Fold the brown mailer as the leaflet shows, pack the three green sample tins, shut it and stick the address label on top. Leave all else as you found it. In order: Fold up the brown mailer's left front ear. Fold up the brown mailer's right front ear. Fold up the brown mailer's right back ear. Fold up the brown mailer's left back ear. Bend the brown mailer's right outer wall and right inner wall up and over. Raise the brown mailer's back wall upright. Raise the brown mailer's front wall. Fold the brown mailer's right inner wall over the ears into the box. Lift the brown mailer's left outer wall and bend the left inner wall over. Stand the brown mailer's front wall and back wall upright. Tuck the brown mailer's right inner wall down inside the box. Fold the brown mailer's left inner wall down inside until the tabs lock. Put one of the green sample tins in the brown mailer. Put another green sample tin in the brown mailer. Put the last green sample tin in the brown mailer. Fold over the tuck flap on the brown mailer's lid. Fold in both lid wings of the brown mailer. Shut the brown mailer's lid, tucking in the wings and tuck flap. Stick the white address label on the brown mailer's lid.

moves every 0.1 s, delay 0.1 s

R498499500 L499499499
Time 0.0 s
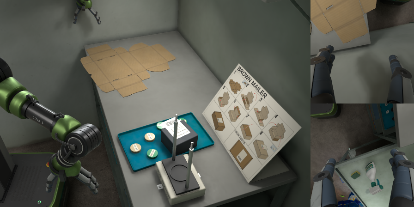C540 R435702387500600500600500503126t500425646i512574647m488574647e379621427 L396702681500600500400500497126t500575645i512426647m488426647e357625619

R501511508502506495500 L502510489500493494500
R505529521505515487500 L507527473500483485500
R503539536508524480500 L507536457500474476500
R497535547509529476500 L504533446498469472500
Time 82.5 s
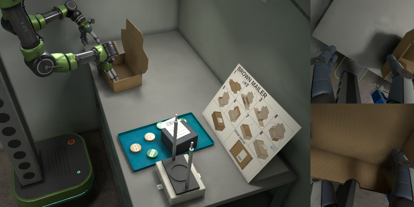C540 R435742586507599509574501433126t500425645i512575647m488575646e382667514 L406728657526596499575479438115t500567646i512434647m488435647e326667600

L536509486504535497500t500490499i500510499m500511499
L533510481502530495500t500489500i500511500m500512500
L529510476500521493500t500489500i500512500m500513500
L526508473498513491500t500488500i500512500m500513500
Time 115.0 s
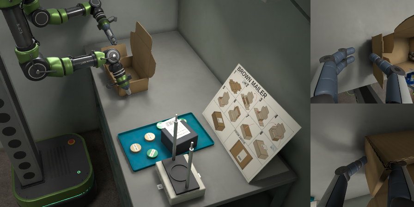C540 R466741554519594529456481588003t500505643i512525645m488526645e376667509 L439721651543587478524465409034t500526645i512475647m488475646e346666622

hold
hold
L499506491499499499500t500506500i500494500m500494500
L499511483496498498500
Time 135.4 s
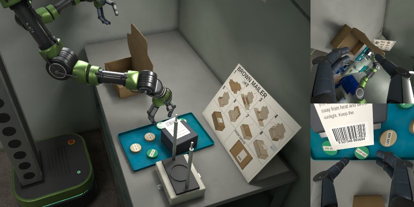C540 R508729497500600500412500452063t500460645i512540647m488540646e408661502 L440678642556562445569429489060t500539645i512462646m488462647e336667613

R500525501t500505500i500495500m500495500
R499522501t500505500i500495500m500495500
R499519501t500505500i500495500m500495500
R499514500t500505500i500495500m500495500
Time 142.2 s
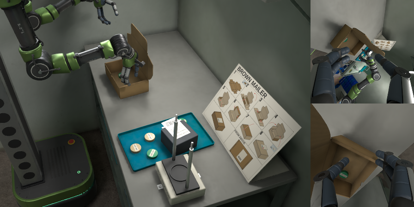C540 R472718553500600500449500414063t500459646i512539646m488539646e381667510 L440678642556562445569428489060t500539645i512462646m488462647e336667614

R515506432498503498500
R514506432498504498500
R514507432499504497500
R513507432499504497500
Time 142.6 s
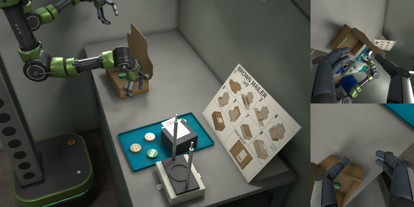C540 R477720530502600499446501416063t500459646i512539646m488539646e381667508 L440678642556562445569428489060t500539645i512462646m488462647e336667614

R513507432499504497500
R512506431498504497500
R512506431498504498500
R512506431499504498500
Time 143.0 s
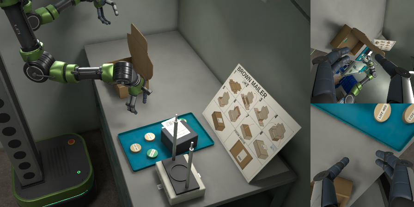C540 R482722506506600499442502418063t500459646i512539646m488539646e384667505 L440678642556562445569428489060t500539645i512462646m488462647e336667614

R513506431499504497500
R513507432499504497500
R514507433498504497500
R517507435498504497500
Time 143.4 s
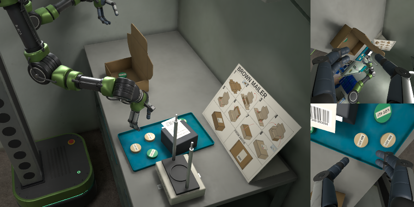C540 R487725483508600498438503421063t500459646i512540646m488539646e391665500 L440678642556562445569428489060t500539645i512462646m488462647e336667614

R523508438499504497500
R527509444499504497500
R521507462
R511503480
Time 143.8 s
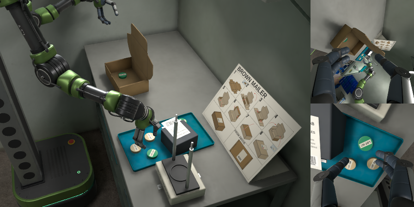C540 R495728461512599497435505424063t500459646i512540646m488539646e402661491 L440678642556562445569428489060t500539645i512462646m488462647e336667614

hold
hold
hold
hold
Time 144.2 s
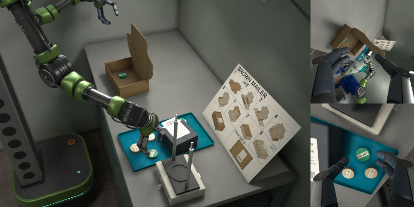C540 R498729456512599496434505425063t500459646i512540646m488539646e406659488 L440678641556562445569429489060t500539645i512462646m488462647e336667614

hold
hold
R499499502
R499499502
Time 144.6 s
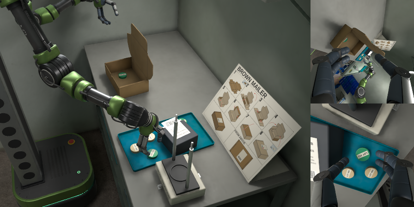C540 R498729456512599496434505425063t500459646i512540646m488539646e406659488 L440678641556562445569429489060t500539645i512462646m488462647e336667614

hold
hold
R499510501t500504500i500496500m500496500
R499521502500500501500t500505500i500495500m500495500
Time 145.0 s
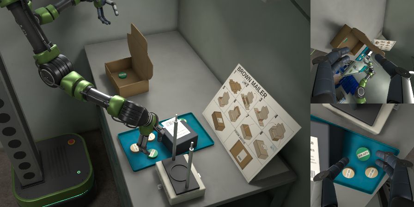C540 R498729456512599496434505425063t500459646i512540646m488539646e406660488 L440678642556562445569429489060t500539645i512462646m488462647e336667614

R499526503t500505500i500495500m500495500
R499524503t500505500i500495500m500495500
R499520502t500505500i500495500m500495500
R499517501t500505500i500495500m500495500
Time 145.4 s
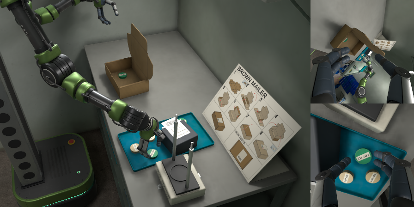C540 R498737457511599496434504425053t500465646i512535647m488534646e408659487 L440678641556562445569429489060t500539645i512462646m488462647e336667614

R499511500t500505500i500495500m500495500
Rt500506500i500495500m500495500
Rt500506500i500495500
R498502501t500501500i500495500m500496501
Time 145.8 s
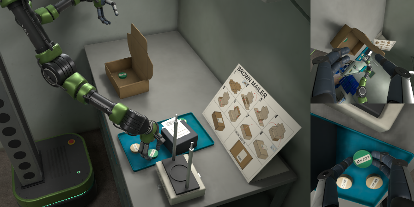C540 R498741457511599496434504425042t500470646i512529647m488530646e409658487 L440678642556562445569428489060t500539645i512462646m488462647e336667614

R499502501500500500500t500508498i500494499m500495500
Rt500516495i500488497m500488498
R498494501t500523491i500484495m500483495
R496480502501500499500i500483495
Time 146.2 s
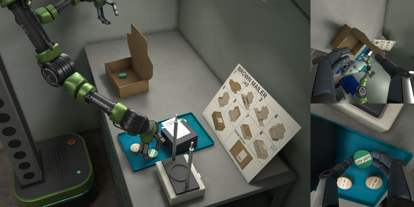C540 R498741457511599495434503425038t500473645i512528647m488529646e409658487 L440678642556562445569428489060t500539645i512462646m488462647e336667614

R494467508t500521492i500482494m500482495
R491461517501499498500t500520493i500481494
R488459530m500481495
R486459542
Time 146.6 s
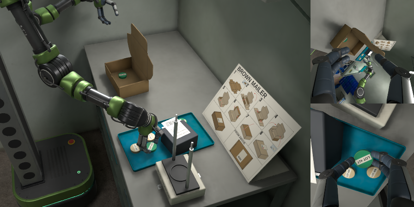C540 R496731460512599496434505425037t500474644i512528647m488529646e404660490 L440678641556562445569429489060t500539645i512462646m488462647e336667614

R486461551
R486466557
R485475561
R484485564500498500500
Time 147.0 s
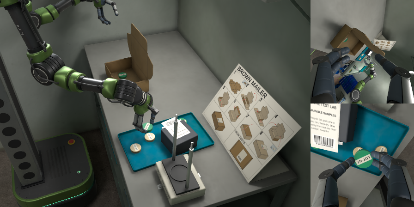C540 R492718478513599496435505424037t500474644i512528647m488529646e394665498 L440678642556562445569429489060t500539645i512462646m488462647e336667614

R483493566
R483497567500497500500
R483499567501497501500
R483500568501497501500
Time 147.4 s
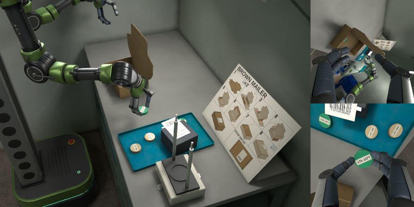C540 R486716501512599496437505423037t500474644i512528647m488529646e384667505 L440678642556562445569429489060t500539645i512462646m488462647e336667614

R483500568501497500500
R483500568500497500500
R482500567500497500500
R483500567500497500500
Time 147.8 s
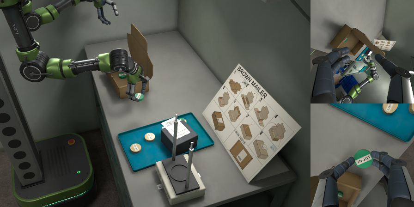C540 R481716524512599496439504421037t500474644i512528647m488529646e378667507 L440678642556562445569429489060t500539645i512462646m488462647e336667614

R481501567501497500500
R480502566501497500500
R479504566
R477506565
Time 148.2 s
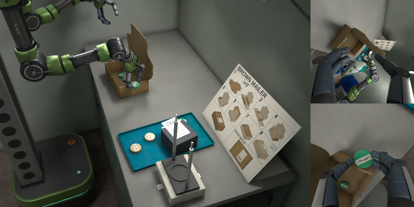C540 R475717547512599496442504419037t500474644i512528647m488529646e376667508 L440678642556562445569429489060t500539645i512462646m488462647e336667614

R476507565
R475508564
R476511560
R479515552
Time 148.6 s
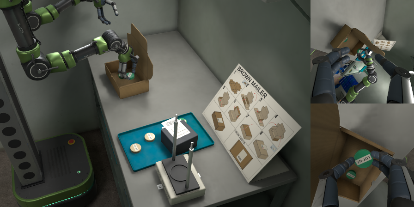C540 R467720570512599496442504418037t500474644i512528647m488529646e377667510 L440678642556562445569429489060t500539645i512462646m488462647e336667614

R483521541
R488527528t500519494m500481494
R492533517
R495538508
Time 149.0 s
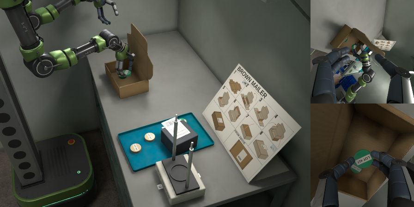C540 R462727584512599496442504418037t500474645i512528647m488529646e380667513 L440678642556562445569429489060t500539645i512462646m488462647e336667614

R497536503
R498530501
R499520500500500500500
hold
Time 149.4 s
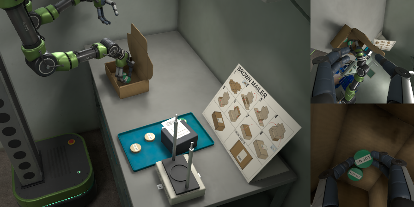C540 R461739585512599496442504418037t500474645i512528647m488528646e382667515 L440678642556562445569429489060t500539645i512462646m488462647e336667614

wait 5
R499500499
R499500498
hold
hold
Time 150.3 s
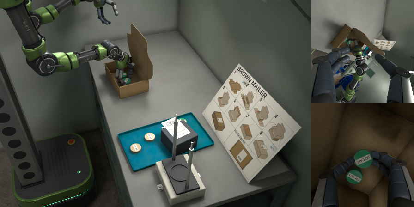C540 R461741585512599496442504418037t500473645i512527646m488528646e382667515 L440678642556562445569428489060t500539645i512462646m488462647e336667614

hold
Rt500515496i500486496m500486496
R500501499t500505499i500495499m500495499
R499500499t500499500i500501500m500501500
R499496499t500498500i500502500m500502500
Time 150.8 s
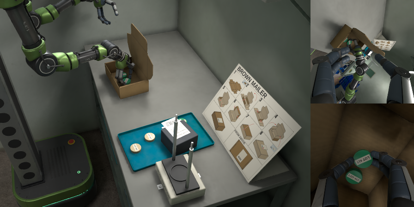C540 R461741585512599496442504418039t500472645i512528646m488528646e382667515 L440678642556562445569428489060t500539645i512462646m488462647e336667614

R499482499t500498500i500504500m500504500
R500467498t500497500i500504500m500504500
R501456494t500489500i500510500m500511500
R502453488501500500500m500508500
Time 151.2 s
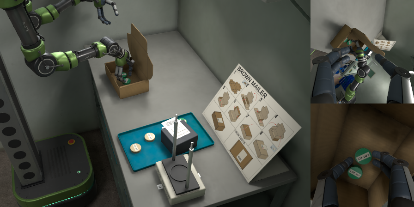C540 R461735585512599496442504418046t500469645i512532647m488532646e381667514 L440678642556562445569428489060t500539645i512462646m488462647e336667614

R504458481
R506466475
R511475466
R515483455
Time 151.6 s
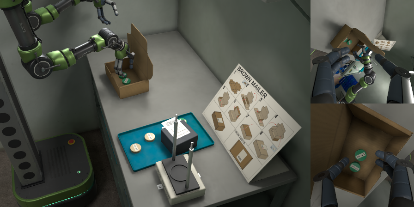C540 R463721578512599497442505418062t500460645i512539647m488539646e379667511 L440678642556562445569428489060t500539645i512462646m488462647e336667614

R520490446
R524495441
R528498440500501499500
R533498442
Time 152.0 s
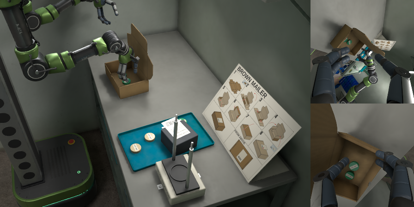C540 R470718560511599498442505418063t500460645i512539647m488539646e376667509 L440678642556562445569428489060t500539645i512462646m488462647e336667614

R538498446
R543498450
R546499454
R548499457
